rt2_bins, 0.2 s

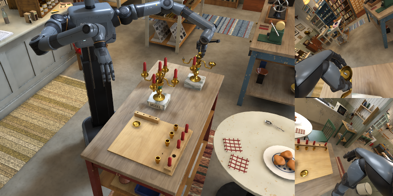R 607 -25 424, 0 0 -100, 100 0 0, 96, tips 17 -13 122, 29 106 123, 6 107 125, -18 107 121. L 277 745 218, -3 1 -100, 96 -28 -3, 49, tips 16 -11 123, 26 -77 125, 6 -77 125, -14 -43 56. Base. Camera 1778 -230 1205, -73 26 -63, 34 94 0

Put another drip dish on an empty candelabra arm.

0 128 128 128 128 128 128 0 128 128 128 128 128 128 128 128 128 128 128 128 128 128 132 128 128 128 111 128 131 128 129 124 128 128 124 128 128 128 128 128 128 128
